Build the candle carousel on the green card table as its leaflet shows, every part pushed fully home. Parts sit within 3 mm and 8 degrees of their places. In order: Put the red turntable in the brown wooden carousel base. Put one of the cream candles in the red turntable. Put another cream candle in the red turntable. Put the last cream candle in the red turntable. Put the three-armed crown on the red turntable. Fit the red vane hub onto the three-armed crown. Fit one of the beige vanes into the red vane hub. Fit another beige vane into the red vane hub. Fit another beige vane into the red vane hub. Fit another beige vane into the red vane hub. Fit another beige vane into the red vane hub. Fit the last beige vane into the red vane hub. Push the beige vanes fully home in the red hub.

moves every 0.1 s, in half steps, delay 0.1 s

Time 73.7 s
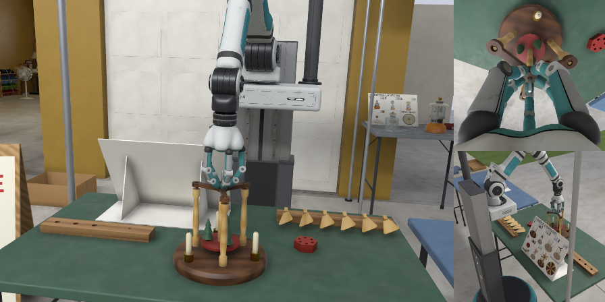C512 R497574503499600501580501439018t500484646i517494646m510514646r490514646l485496646e513431563

R501510503
R501506503
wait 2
Rt500515492i480510487m487482486r515484487l523504486
Rt500501499i498501499m498498499r502498499l502500499
Rt500499500i501500500m500501500r500501500l500499500
Rl500500499
Rt500500499m500501500r500501500l500500499
Rt500499500i500500499m500501500r500501500
Rt500496500i504499500m503504500r498504500l497498500
Rt500491500i509498500m506508501r494508501l490496500
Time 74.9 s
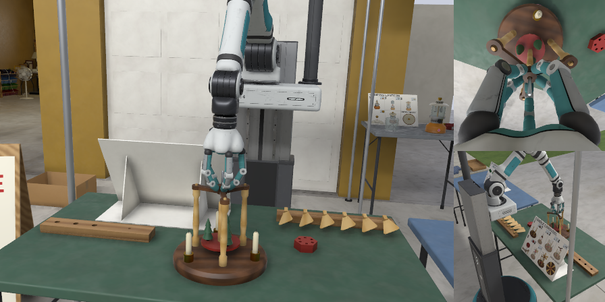C512 R497575503499600500580501439022t500481646i519493646m511516646r489515646l482495647e513431562

Rt500487501i510498501m508511501r493511501l488495500
Rt500487501i506499501m505507501r492512502l492497500
Rt500490501m501502500r493510502l497499500
Rt500495501r496506502
Rt500500501i496501499m498497499r500501501l503501499
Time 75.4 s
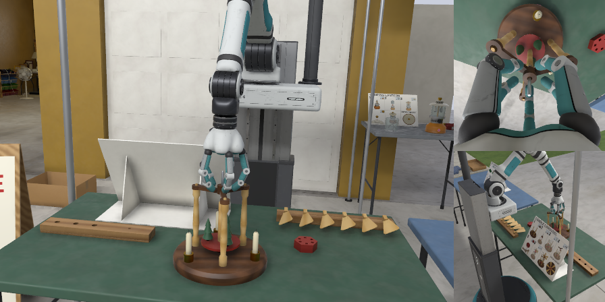C512 R497575503499600501580501440045t500469645i528491647m518525646r483523645l472491646e513431562

Rt500509498i487504494m493490495r506491497l513504495
Rt500517493i477507487m487481489r513482490l522507488
Rt500519491i476508486m486480487r515479487l524508486
R500502500t500494504i511496505m506508505r495507505l489497505
Rt500488506i515497506m508512506r493511506l486497506
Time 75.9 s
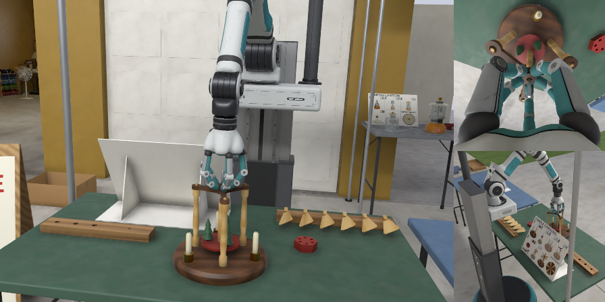C512 R497576503499600501580502440020t500482641i516493641m511514641r489514641l483494641e513432562

Rt500487506i516497506m509514506r492513506l485496506
Ri507499502m504507503r493511504l494498502
Rt500494503i499500500m500501500r494510504l501500500
R499500502t500495502m498497499
R499486502t500495502r495508504
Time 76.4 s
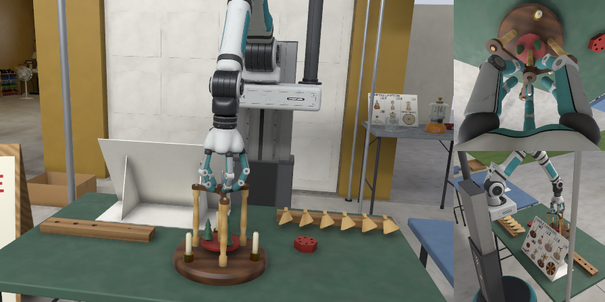C512 R497575503498600500580501439044t500471647i529491647m518526647r483524646l471491647e513431563

R499458502t500499501
R501424503t500502499r501498499
R501404503t500503499r503494498
R499398504t500503499r504494498
R499412502
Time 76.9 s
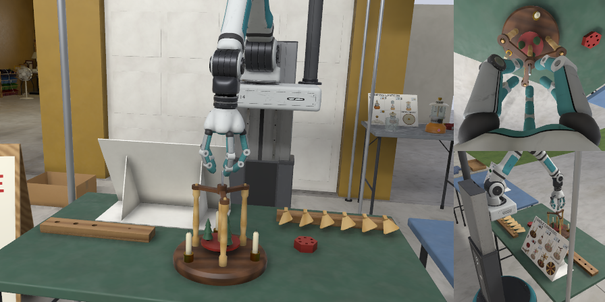C512 R497560503498600500580501439046t500469647i528491647m517524647r481527648l472491647e515423571

R499438502t500501499r501498499
R499466502
R499486502
hold
hold
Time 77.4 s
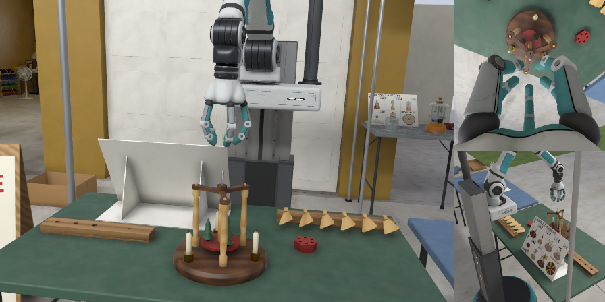C512 R497545503499600500580501439042t500471646i528491647m517524647r483523647l472491647e517417579

hold
B498498500
B491493500
B482486500
B472479500
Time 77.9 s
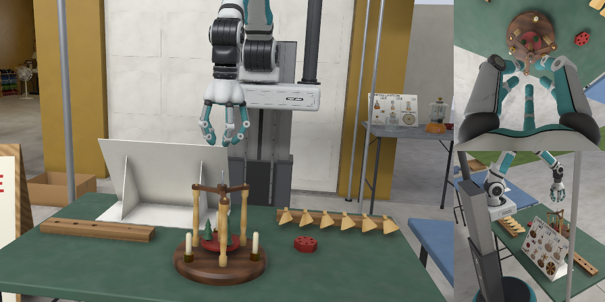C512 R496545506498600501580502440042t500471646i528491647m517524647r483523647l472491647e516417580

B464472500
B458468501
B455465501
B454465500
B456466500
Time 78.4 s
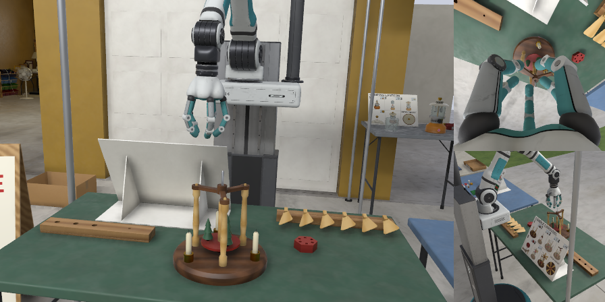C512 R481545533499600501580501440042t500471646i528491647m517524647r483523647l472491647e501417608

B460469501
B466473501
B474480500
B483487500
hold
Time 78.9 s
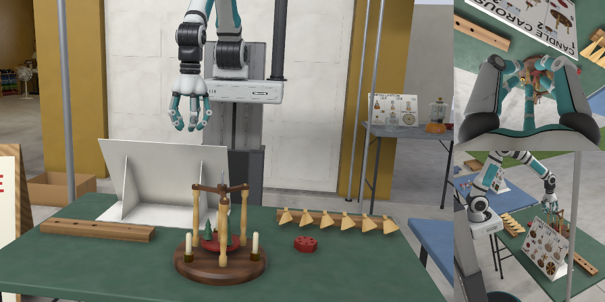C512 R471545551499600500580501440042t500471646i528491647m517524647r483523647l472491647e491417625

hold
hold
hold
hold
R514500497t500498500i502500500m501501500r499502500l498499500
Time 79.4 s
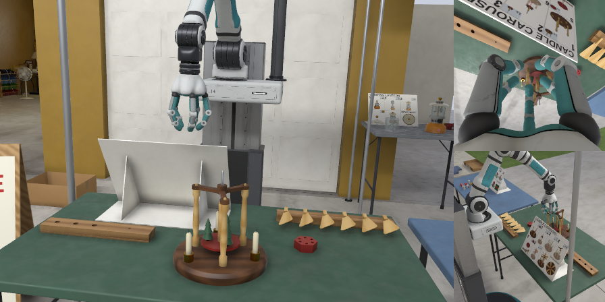C512 R471545551499600501580501440042t500471646i528491647m517524647r483523647l472491647e490417627

R533502493494498501500t500495500i505499500m503504500r497504500l495498500
R564510487483494501500t500492500i508497500m505507500r495507500l492497500
R590518480470490502500t500490500i510497500m506509500r494509500l490497500
R605530475465484503500t500489500i511496500m507509500r493509500l489497500
R611540472464478500500t500489500i511496500m507509500r493509500l489497500
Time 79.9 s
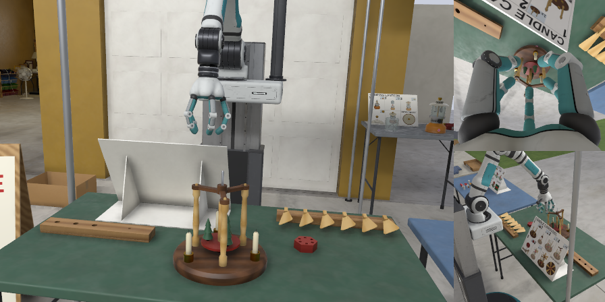C512 R487548547497599485583494445061t500461646i537488647m522531647r477531647l463488647e496415628

R611550472475476498500t500490500i510497500m507509500r494509500l490497500
R607558472488476500500
R602566471496474499500
R600572472498474499500
R597578473497476501500
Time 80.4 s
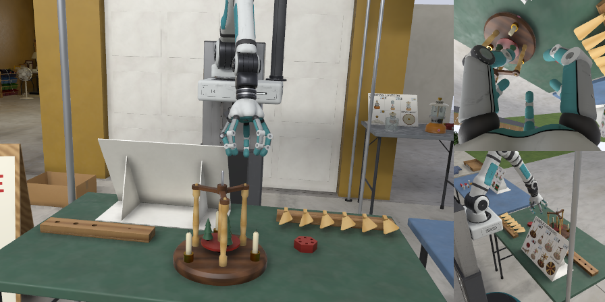C512 R517563538503596471593487467085t500449646i548485647m530541647r471541647l452485647e507421620

R596582474497476501500
R593584475497476501500
R590586475499476502500
R587588476511474505500
R582590477523476508500
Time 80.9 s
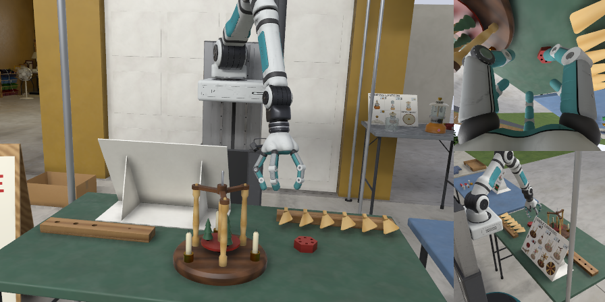C512 R545588530507596475599491491085t500449646i548485647m530541647r470541647l452485647e523444602

R569584478529482510500
R557578482531486511500
R539568487525490509500
R523558494516494505500
R511540498
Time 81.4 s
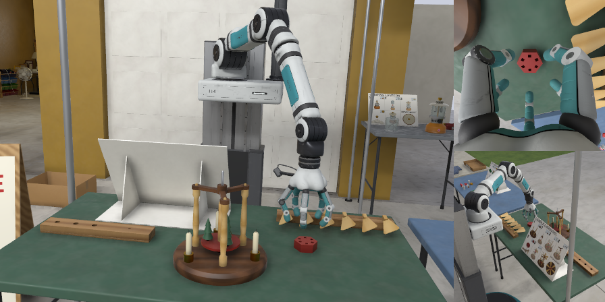C512 R558607526500600498600500502086t500449646i548485647m530541647r470541647l452485647e532469594

R504520501
R499504502
hold
hold
hold
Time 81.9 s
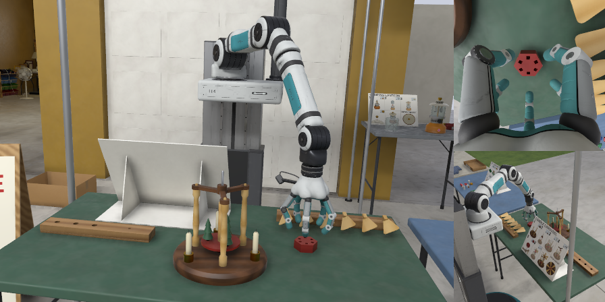C512 R559611526500600500600500502086t500449646i548485647m530541647r470541647l452485647e533475593

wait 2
R497514501
R497530498
R497542498501498498500
R497546501
R496542502500500500500
